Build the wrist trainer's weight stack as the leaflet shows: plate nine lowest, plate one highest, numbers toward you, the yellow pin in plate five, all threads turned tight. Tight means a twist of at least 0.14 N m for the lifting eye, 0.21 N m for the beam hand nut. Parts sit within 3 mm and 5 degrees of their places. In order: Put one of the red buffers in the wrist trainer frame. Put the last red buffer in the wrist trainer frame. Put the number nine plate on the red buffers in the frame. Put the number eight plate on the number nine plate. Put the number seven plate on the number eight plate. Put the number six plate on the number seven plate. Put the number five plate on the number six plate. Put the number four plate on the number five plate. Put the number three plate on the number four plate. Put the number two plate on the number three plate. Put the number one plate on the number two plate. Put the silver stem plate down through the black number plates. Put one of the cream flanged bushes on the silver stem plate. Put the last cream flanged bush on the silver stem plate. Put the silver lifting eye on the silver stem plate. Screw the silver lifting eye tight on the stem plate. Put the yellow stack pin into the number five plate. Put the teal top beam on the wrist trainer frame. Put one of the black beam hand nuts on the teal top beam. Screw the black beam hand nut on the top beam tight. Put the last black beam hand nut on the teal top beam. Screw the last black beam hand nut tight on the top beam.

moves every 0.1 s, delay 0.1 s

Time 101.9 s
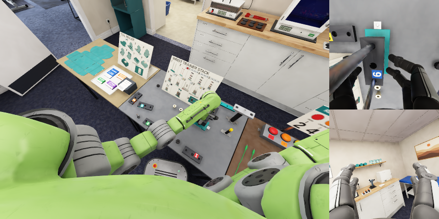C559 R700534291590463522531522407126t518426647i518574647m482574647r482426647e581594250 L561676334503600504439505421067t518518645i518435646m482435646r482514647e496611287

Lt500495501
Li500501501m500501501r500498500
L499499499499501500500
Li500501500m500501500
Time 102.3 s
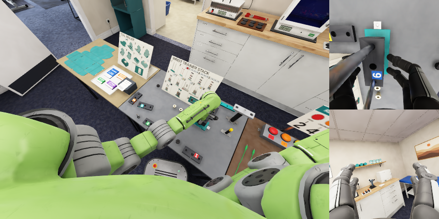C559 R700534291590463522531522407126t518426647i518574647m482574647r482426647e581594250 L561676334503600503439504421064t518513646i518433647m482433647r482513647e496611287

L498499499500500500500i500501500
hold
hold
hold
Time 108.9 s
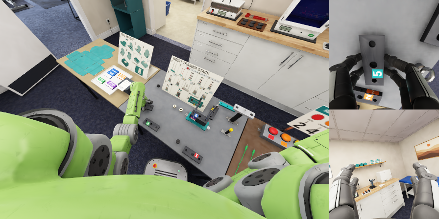C559 R700534291590463522531522407126t518426647i518574647m482574647r482426647e582594250 L458694370500600501466501406043t519505645i518446647m482446647r482505645e455624292

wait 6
L499493499
L499484499
L500471500
L502463500
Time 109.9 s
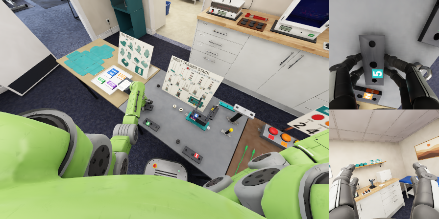C559 R700534291590463522531521407126t518426647i518574647m482574647r482426647e582594250 L458692369500600501466501406043t519505645i518446647m482446647r482505645e455624291

L508458499500500498500
L516458498499501497500i500549491m500549491r500464473
L528457497498502496500
L538457495497503495500e510483507
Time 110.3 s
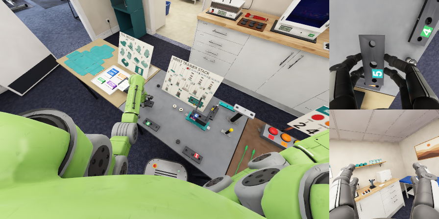C559 R700534291590463522531522407126t518426647i518574647m482574647r482426647e582594250 L462677369502600500466501406043t519505645i518446647m482446647r482505645e455619292

L545455494497504494500t500475484
L548454494497504493500
L549454493497504493500
L550455493497505493500
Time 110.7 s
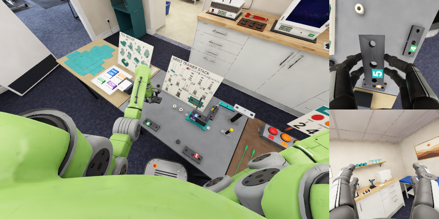C559 R700534291590463522531521407126t518426647i518574647m482574647r482426647e581594250 L479661366509600495461499408043t519505645i518446647m482446647r482505645e460611294

L551456493497505493500
L551456493497504493500
L551455492498504493500
L550455491499504493500
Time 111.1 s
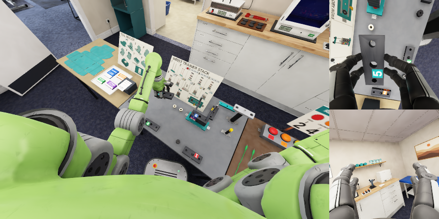C559 R700534291590463522531522407126t518426647i518574647m482574647r482426647e581594250 L500644363516598490455498411043t519505645i518446647m482446647r482505645e466599297

L549454489500504494500e518475507
Re502504502 L548454488500504495500
L550456487500504497500
L552460485501504499500r500464474
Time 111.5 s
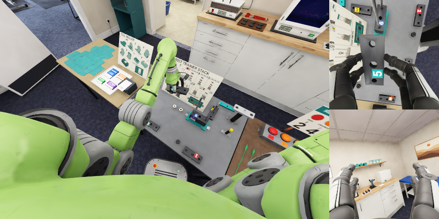C559 R700535291591463522531522407126t518426647i518574647m482574647r482426647e581595250 L520627359522597487450500414043t519505645i518446647m482446647r482505645e474588300

L554467481503505503500
L555474477504505506500
L551480471506504508500
L545483467508504509500e534490487
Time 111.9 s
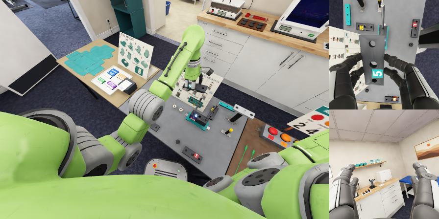C559 R700535291591463522531522407126t518426647i518574647m482574647r482426647e582595250 L543614351517598488444499417043t519505645i518446647m482446647r482505645e487577300

Re501500501 L534488466508503508500e529500484
L525493468508503506500e521501483
L515499476507502504500e513502485
L508505484505501503500
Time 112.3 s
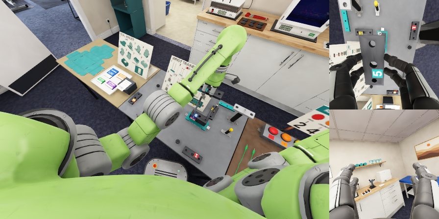C559 R700534291591463522531522407126t518426647i518574647m482574647r482426647e581595250 L558610337503600499440501420043t519505645i518446647m482446647r482505645e499574292

L502511492t499476485i501548492m501548492r500465475
L500511496
L499506499
hold
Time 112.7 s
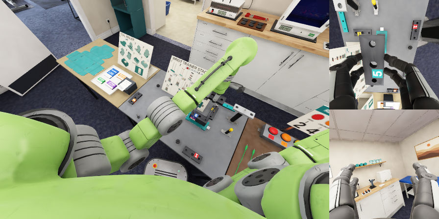C559 R700534291590463522531521407126t518426647i518574647m482574647r482426647e581595250 L560614334501600502439502420043t518505645i518446647m482446647r482505645e500577291

hold
L498497498
L498498498
L497501499501501499500
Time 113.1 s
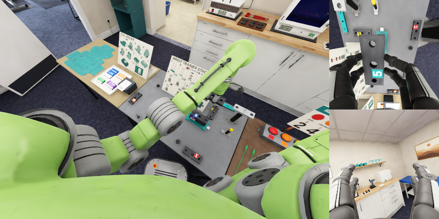C559 R700534291590463522531522407126t518426647i518574647m482574647r482426647e581595250 L560615334501600502439502421043t518505645i518446647m482446647r482505645e500577291

L497506500
L497512500501500499500
L498516499
L498516498
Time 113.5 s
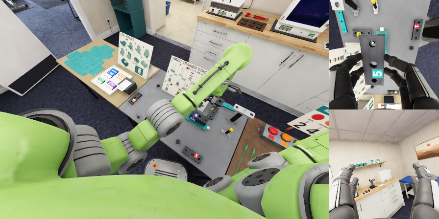C559 R700534291590463522531521407126t518426647i518574647m482574647r482426647e581595250 L560618335502600502439503421043t518505645i518446647m482446647r482505645e499580290

L499514498
L499515498
L499518499e498510499
L498528499
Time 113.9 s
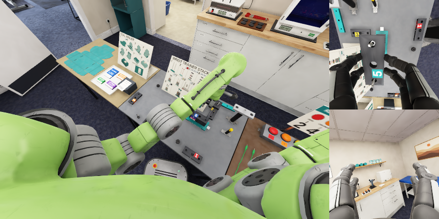C559 R700534291590463522531521407126t518426647i518574647m482574647r482426647e581595250 L560626335502600502439503421043t518505645i518446647m482446647r482505645e499586290

L498539499
L498548499
L498552499
L498553499
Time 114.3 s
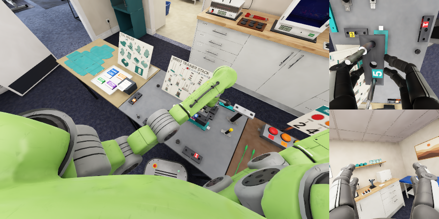C559 R700534291590463522531521407126t518426647i518574647m482574647r482426647e581595250 L560642335502600502439503421043t518505645i518446647m482446647r482505645e497595289

L498551498
L498542498t500476486r500466476
L498532499
L498523499
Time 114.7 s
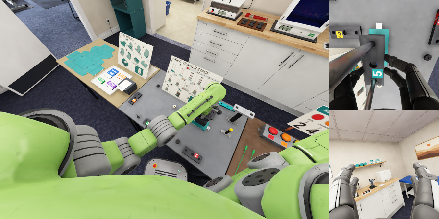C559 R700534291590463522531521407126t518426647i518574647m482574647r482426647e581595250 L560663335501600502439502421043t518505645i518446647m482446647r482505645e496605288

L498516498
L498510498
L498506499
L498503499
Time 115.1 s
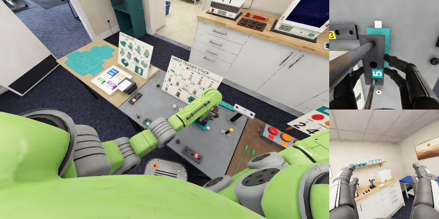C559 R700534291590463522531521407126t518426647i518574647m482574647r482426647e581595250 L560671335502600502439503421043t518505645i518446647m482446647r482505645e496609288

hold
hold
Lt500495496i500517501m500517501r500485492
Lt500514501i500492500m500492500r500510502
Lt500515500i500491499m500491499r500510501
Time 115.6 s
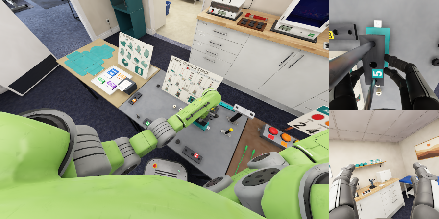C559 R700534291590463522531521407126t518426647i518574647m482574647r482426647e581595250 L560673335502600502439503421044t518505646i518445647m482445647r482505646e495609288

Lt500517502i500490499m500490499r500510501
L498501498t500501501i500492499m500492499
L499501499t500494501i500496500m500496500r500501500
Lt500492500i500499500m500499500r500498500
